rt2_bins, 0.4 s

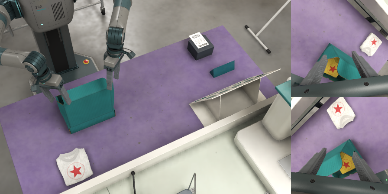R 771 -154 323, 17 17 -97, -67 -70 -24, 80. L 779 103 322, 16 -17 -97, 67 -70 24, 74. Base. Camera 1698 -226 1669, -48 27 -84, 45 89 2

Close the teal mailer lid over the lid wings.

0 129 129 100 129 141 127 103 129 128 101 129 141 128 113 128 128 128
